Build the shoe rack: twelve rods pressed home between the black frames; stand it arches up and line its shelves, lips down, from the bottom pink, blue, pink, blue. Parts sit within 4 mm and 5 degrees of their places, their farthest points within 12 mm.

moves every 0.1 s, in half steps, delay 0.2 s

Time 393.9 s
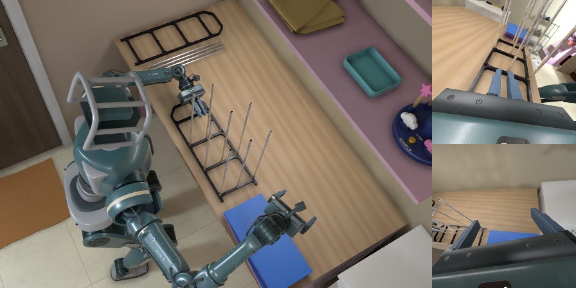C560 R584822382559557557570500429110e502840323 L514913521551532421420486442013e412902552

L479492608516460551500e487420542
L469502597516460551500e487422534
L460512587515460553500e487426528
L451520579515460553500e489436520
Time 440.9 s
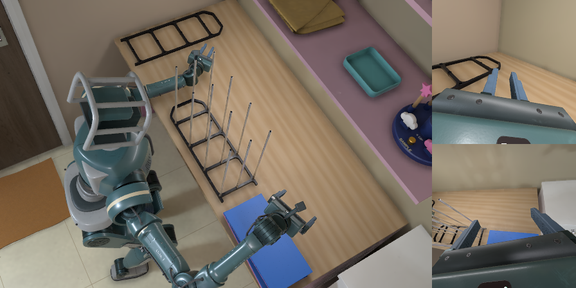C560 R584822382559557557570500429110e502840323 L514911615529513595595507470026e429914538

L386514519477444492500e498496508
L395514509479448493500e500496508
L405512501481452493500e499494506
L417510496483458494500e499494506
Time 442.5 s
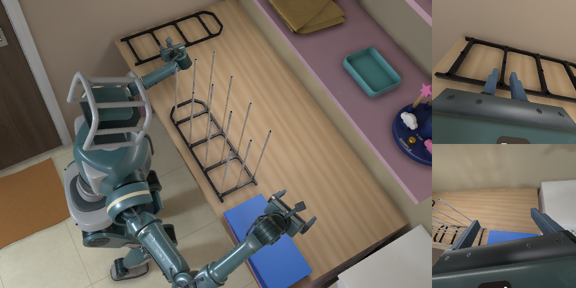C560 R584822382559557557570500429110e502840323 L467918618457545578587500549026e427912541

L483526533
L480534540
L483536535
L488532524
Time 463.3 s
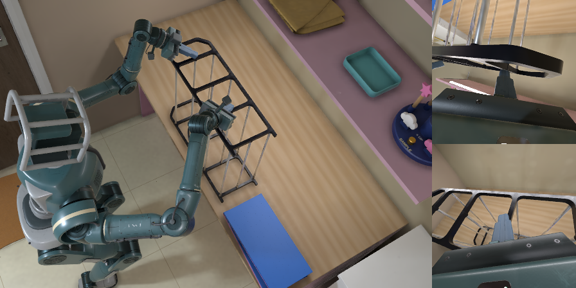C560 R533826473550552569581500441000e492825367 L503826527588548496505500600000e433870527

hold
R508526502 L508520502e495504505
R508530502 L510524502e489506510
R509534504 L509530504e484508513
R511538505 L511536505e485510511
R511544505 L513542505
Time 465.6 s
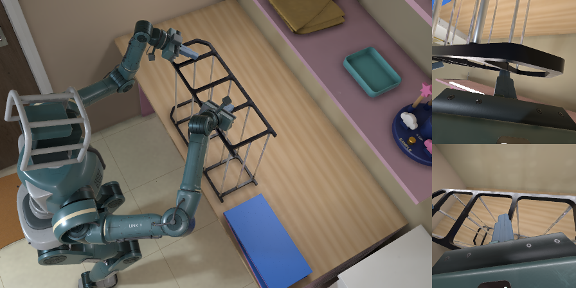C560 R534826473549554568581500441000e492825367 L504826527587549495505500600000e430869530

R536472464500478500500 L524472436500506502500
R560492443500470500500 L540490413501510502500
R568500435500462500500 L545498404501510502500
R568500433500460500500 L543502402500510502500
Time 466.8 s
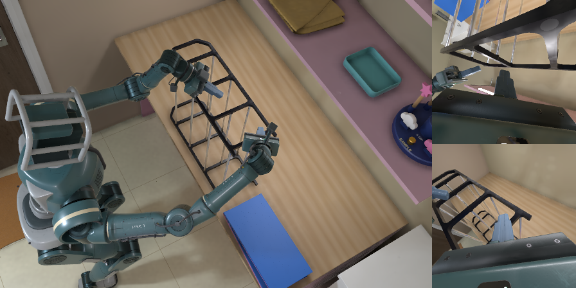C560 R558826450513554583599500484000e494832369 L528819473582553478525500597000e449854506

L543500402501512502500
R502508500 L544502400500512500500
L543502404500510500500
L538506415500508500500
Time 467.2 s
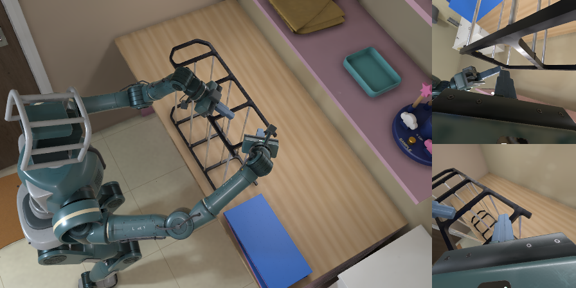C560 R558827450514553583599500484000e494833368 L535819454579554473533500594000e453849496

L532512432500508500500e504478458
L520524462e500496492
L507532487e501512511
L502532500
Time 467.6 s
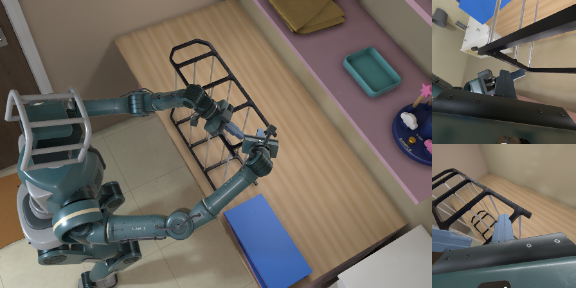C560 R558827450514553584599500484000e494833368 L543822437577555468539499592000e454843483

L501524502
L502514500
hold
hold
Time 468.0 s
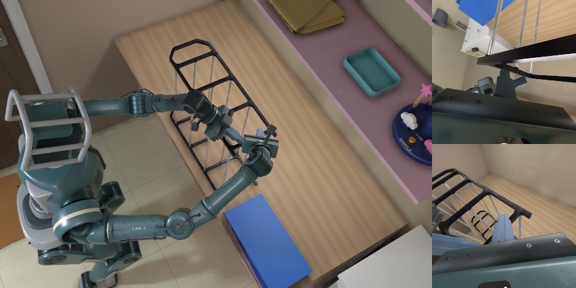C560 R558827450514553583599500484000e494833368 L543826437578554467539500592000e454847485

R504512501 L504512501
R506516501 L506516501
R506522501 L507522504
R508528502 L509528504501500504500
R510534502 L510534502
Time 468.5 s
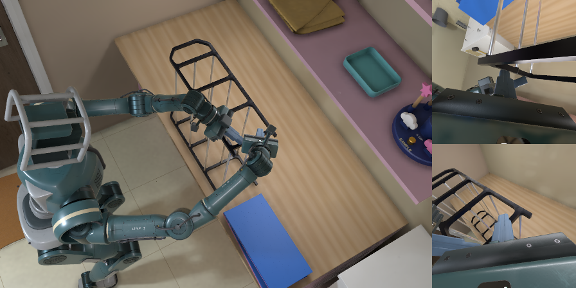C560 R557827450514553584599499484000e494833368 L543826436578553467539500592000e454848486

R512540503 L514542503
R514546501 L515548506
R516552502493500504500 L517552506
R518554501 L519556507
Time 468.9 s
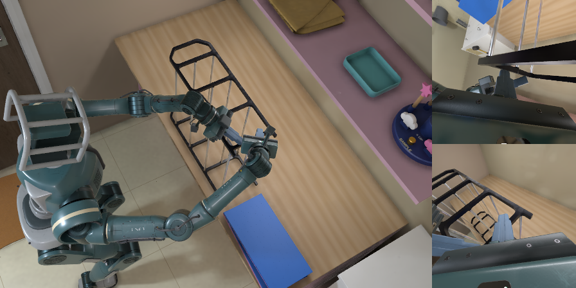C560 R557827450514551585599499485000e495835367 L542826436579551466539499592000e454850486

R518558501 L521560507
R520560503 L521562507
R520560503 L521564507
R520560503
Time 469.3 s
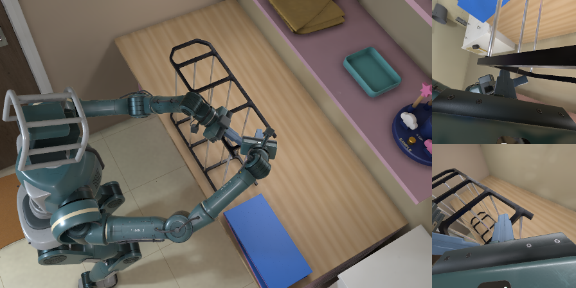C560 R557828450514550585599498485000e495836367 L543827437580549466540499592000e454852487

hold
hold
hold
hold
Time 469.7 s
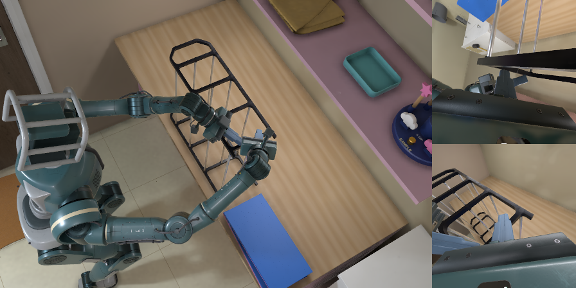C560 R557829450514549586599498485000e495837366 L542828437581548466540499592000e454852487

R518548502 L519550505
R516536500 L516538504
R513520499 L510524502
R509504498 L504506501
R507484498 L502486500
R502464500 L499466504
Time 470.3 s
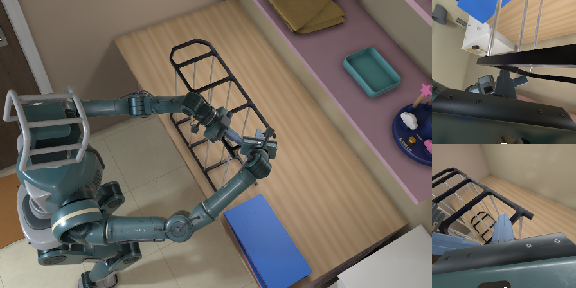C560 R557829450513552585599499485000e495836367 L543828437579551466539499592000e454851486

R484454515498502500500 L485454525500496500500
R474464531498504500500 L472464553500494500500
R468484544498508500500 L465484582500492500500
R465496551500510500500 L461498597500490500500
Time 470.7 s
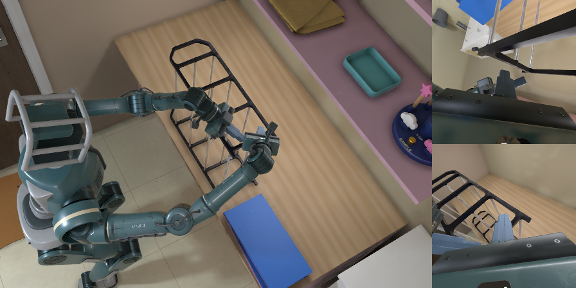C560 R557823451514554583599500484000e493830371 L542822439578554468538500592000e454844486

R460502552500508500500 L455502604500488498500
R460502552500508500500 L455502604500488498500
R460502552500508500500 L455502604498488500500
R460502552500508500500 L455502604498488500500
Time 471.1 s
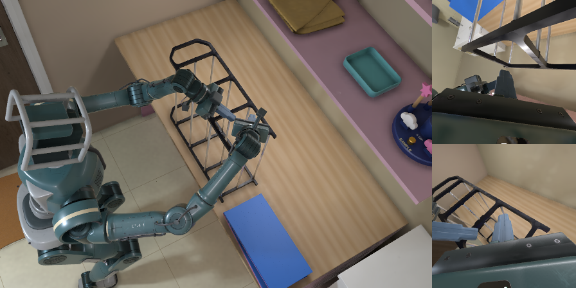C560 R548820462519555582597500478000e493829371 L533820460581553475530499595000e451851502

R460502554500508500500 L455502604500488498500
R460502554500510500500 L455504604500488498500
R460502554500510500500 L455502604500490500500
R460502552500508500500 L455502604500490500500
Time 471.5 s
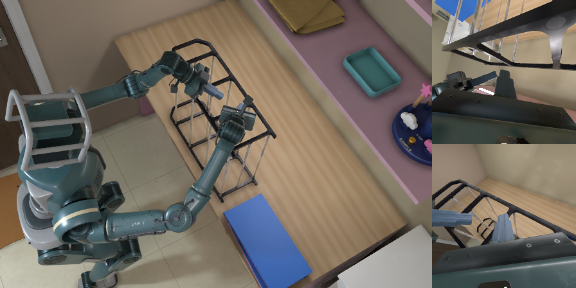C560 R541821472523555580596500472000e493829373 L524820480583552481523500597000e446855512

R460502552500508500500 L456502602500488498500
R460500552500508500500 L456502602499488498500
R460500554500508500500 L454500602498488500500
R460500554500508500500 L456504600500488500500
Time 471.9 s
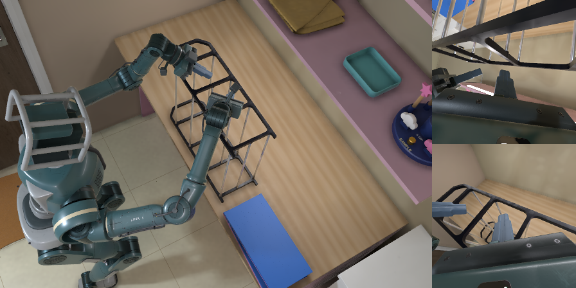C560 R532821483529554579594500466000e492826378 L515820502585551488515499599000e438859524

R460502552500510500500 L464512586500490500500
R461504550500510500500 L473522565500494500500
R466512543500508500500 L485530535500496500500
R475522535 L495536511
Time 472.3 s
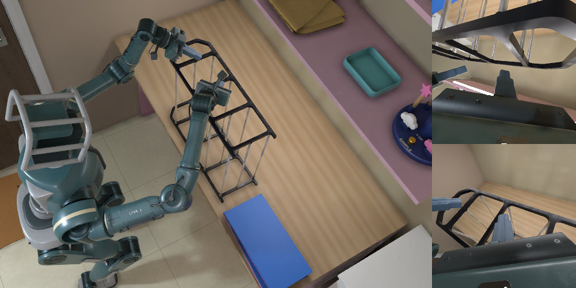C560 R523821496535554576591500459000e488821387 L505821524586550495506500600000e428863534

R487532519500502500500 L504532499
R496538507 L504524499
R502532500 L502516500
R504524501
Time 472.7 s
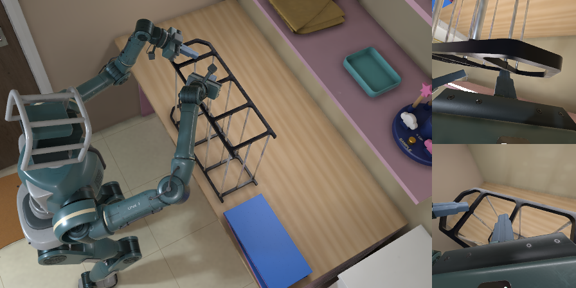C560 R518825502537554575590499456000e488822390 L504827527587550496505500600000e425867535

R506516501500500502500
hold
hold
hold
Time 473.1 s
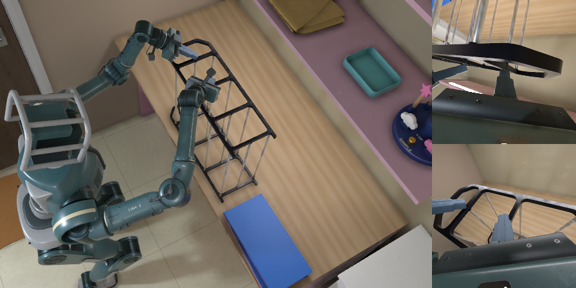C560 R518828501537553576590500456000e489824389 L504827527587549496505500600000e425868535

R503520503 L508520502
R505522503e500498500 L509524504
R507528504 L509528504
R509532506 L511534505
R509540506 L513540505
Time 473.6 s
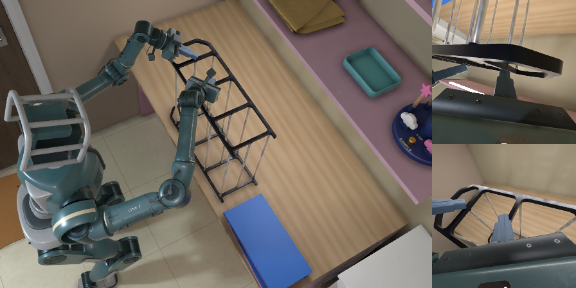C560 R518828501537552577590500456000e489823389 L504827527588548496505500600000e424869535

R511546507 L515546506
R513552507 L517552506
R514556510 L519556507
R514558510 L518558509
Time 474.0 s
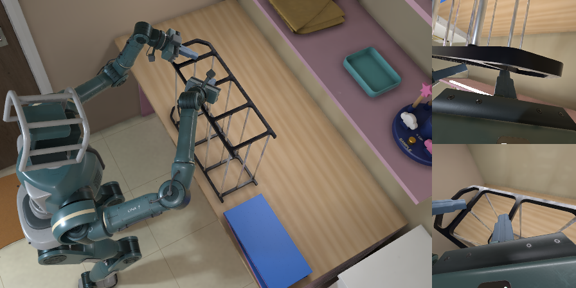C560 R518828501538550578590500457000e489824388 L504827527589545496505499600000e424871535

R514560510 L518560509
R514560510 L519560507
R514560510
hold
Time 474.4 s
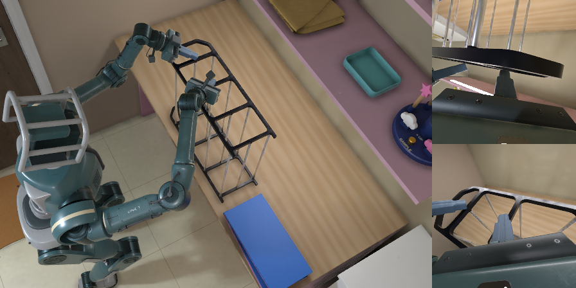C560 R518828501538549579590500457000e490824388 L504828527590544496505499600000e423872535

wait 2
R512552509 L519552507
R510544509 L515544506
R508532508 L511530505
R505520505 L507518504
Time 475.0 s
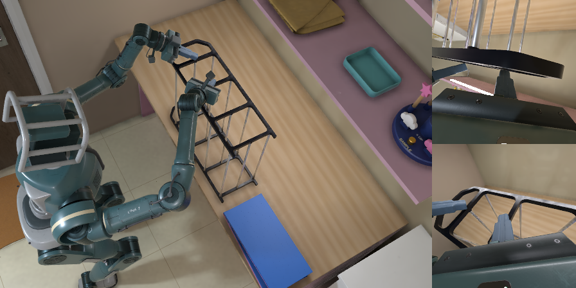C560 R518828501538549578590500457000e490824388 L504828527590544496505499600000e423871535

R501512504 L506510501
R499506504 L502504500
R500504502 L500502500
hold
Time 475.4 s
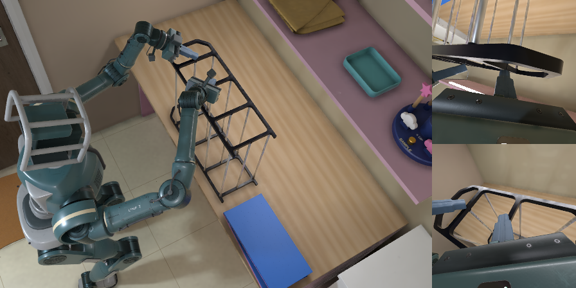C560 R518828501537553576590500456000e489823389 L504828527587549496505500600000e425868535

hold
R500504502
hold
L502504500
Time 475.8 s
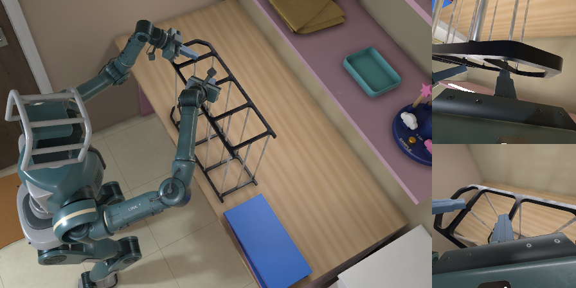C560 R518828502537554576590500456000e488823389 L504828527586550496505500600000e425868535

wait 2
R502492499500500500540 L500492500500500500540
R504480493500500500540 L498480501500500500540
R502468476500498500540 L482468514500502498540
R499468454498496500534 L461468531500502498538
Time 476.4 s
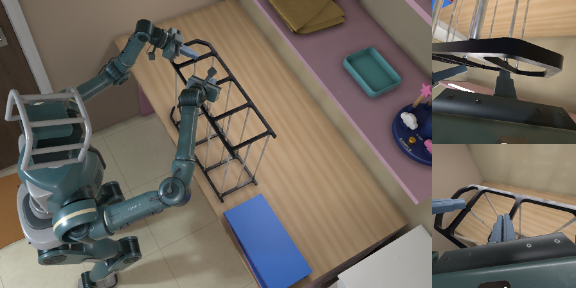C560 R518827501537554575590500456007e488822389 L504826527586550496505500600003e425867535

R493482436498494500500 L439478553499502498500
R492496426498494501500 L426492566499502498500e433502545
R491502419498492501500 L418500570499504496500e420506548
R489502419496492501500 L418504572497504495500e411512544
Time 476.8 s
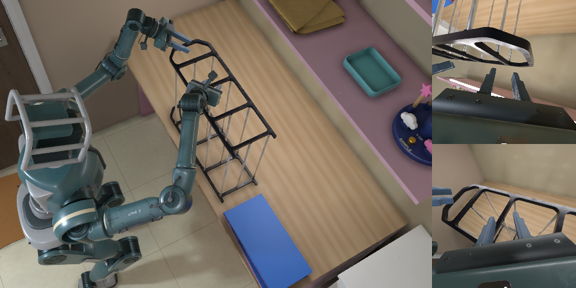C560 R518822489534555576591500459045e490821378 L493821537587549494507500600043e418864541

R489502419496492501500 L424520565498506493500e407526534
R489502419495492503500 L433540555497510489500
R491504419497492503500 L459568531496514484500
R491504419498492501500 L488590507494516484500
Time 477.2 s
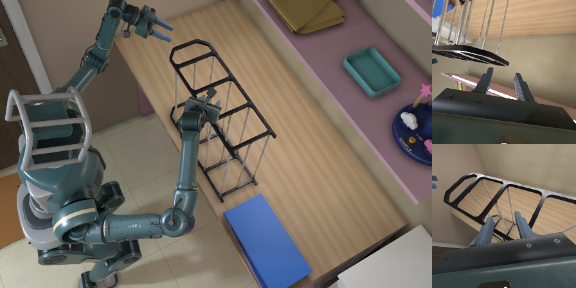C560 R515822472529558576594499465045e491824362 L476825551589543489511501599045e399870548

R493512422498492501500 L512600486496516484500
R492524426496492501500 L523600475496516483500
R493544438496494501500 L529600468494516482500
R495560455498496501500 L531600467494516484500e501590432
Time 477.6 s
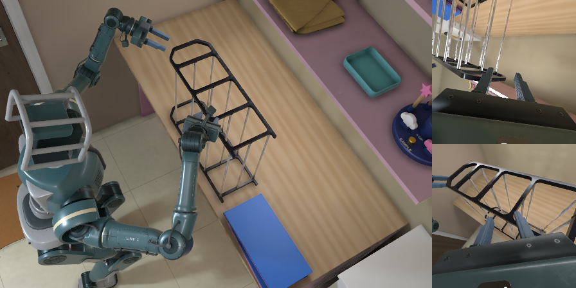C560 R514824457525559577595500469045e490827351 L476842550592533479521502598045e393885544

R498574475 L531598468494516484500
R499582487e494534467 L531598468496516483500
R499582498500498500500e494530474 L529598468496514483500
R500582500 L529598468494514482500
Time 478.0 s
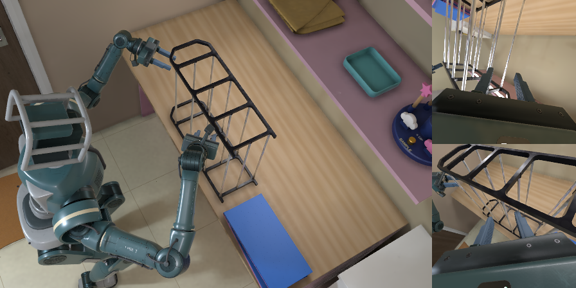C560 R513839448523560577596500472045e488837338 L482865543592518466534503594045e392908527

R502582500 L529598468494516484500
R501580502 L529594468496516484500
R505566514 L533582467498514485500
R510552525 L539564469497510489500
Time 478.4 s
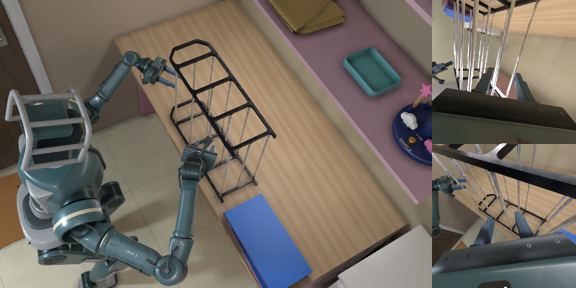C560 R513854448522560577596500473045e488842335 L488883537590507457543502590045e392915517

R511530538 L545538470498506493500
R512514542 L546516472
R514502543 L546502472
R515500541 L546500474
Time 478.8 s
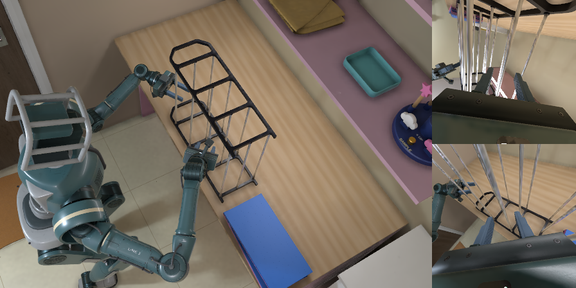C560 R515864456522560577596500473045e491847340 L497895530587500451549500587045e398918508

R512498536 L538500479
R509498529 L529500485
R504500516 L514500493
R500500506
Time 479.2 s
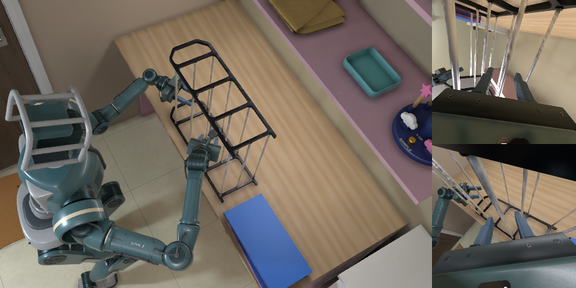C560 R517864463522560577596500473045e493846347 L505895526587500451549500587045e402918507

R500500500
hold
L500500500
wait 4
L498498500
hold
hold
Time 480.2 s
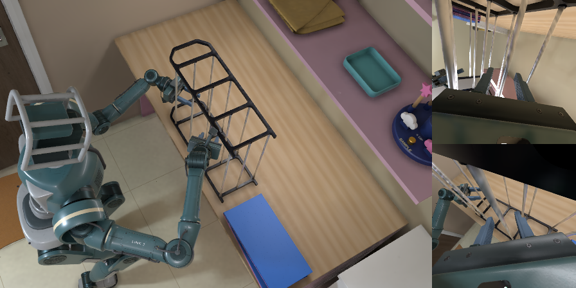C560 R518864464522560577596500473045e493846349 L506895525587500451549500587045e403917507

hold
R500500500500500500460 L500500502500500500460
R500500500500500500460 L500500500500500500460
R500500500500500500460 L500500500500500500460
R500500500500500500465 L500500500500500500464
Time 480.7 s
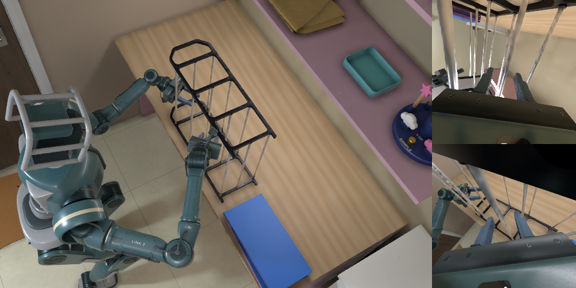C560 R518864464522560577596500473039e493846349 L506895525587500452548500587040e403917507

hold
hold
hold
hold
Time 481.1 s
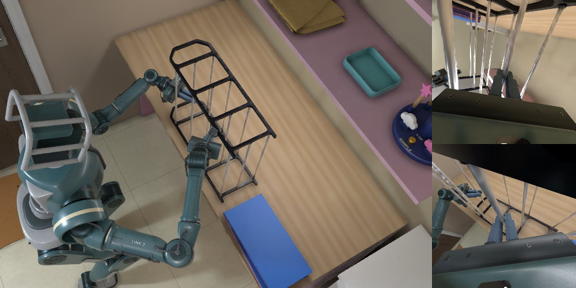C560 R517864464522560577596500473007e493846349 L506895525587500452548500587007e403917507

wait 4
R500496498 L500494500502500500500
R503488497501500502500 L500482500504500501500
R503480495505500503500 L500464500507500504500
R504472491509500504500 L500448502511500505500
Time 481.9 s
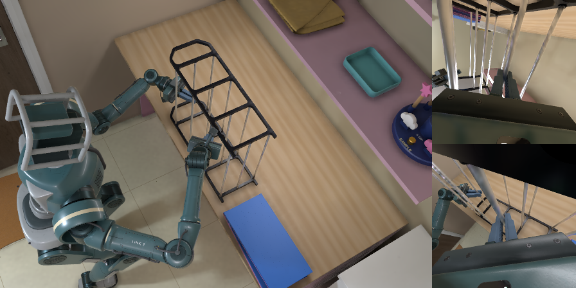C560 R518863464522560577596500473007e493846349 L506894525587501451549500587007e403917507

R505470487515500506500 L498436501515500506500
R508468484518500509500 L498424500519500507500
R509464482520500509500 L498414500522500510500e526460544
R509464480524502510500 L500406498526500511500
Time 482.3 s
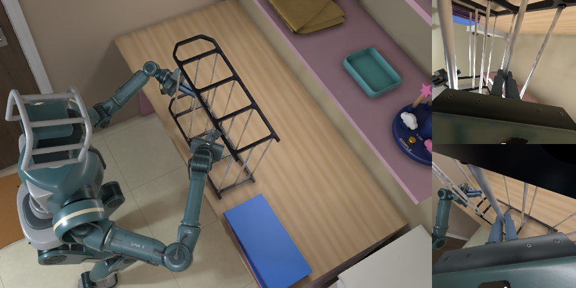C560 R519858462518554582596508473007e493847346 L506883526587509452549495587007e404914512

R509468480526502513500 L501402496528500513500
R510472478529500516500 L501396494530500514500
R511476480531500516500e486530472 L502394490533500515500
R511484480533502517500e485534471 L505396487535500515500
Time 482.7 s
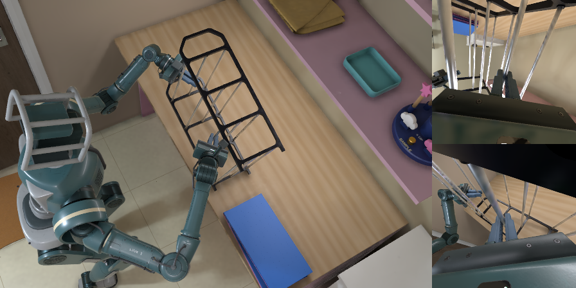C560 R521851457513537592594524477007e490853339 L506860524585530456550483585007e413898527

R509492482532500518500e485542478 L508400484535500517500
R508502484534500519500 L509406480535500517500
R508510485534500519500 L512412476537500516500
R505520487534500519500 L514422470537502516500
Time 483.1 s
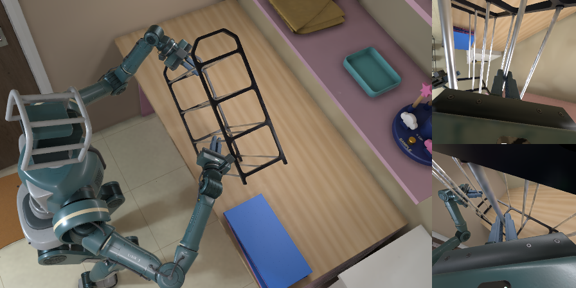C560 R523849454510514599589542485007e487863334 L508840521579552466554470579007e425874533

R504532491534500519500 L517434467537502517500
R501542494536500521500 L519446464537502517500e530392481
R501550496534500521500 L520456462537500517500e517400480
R498556500534500519500 L520468460535502517500e518414469
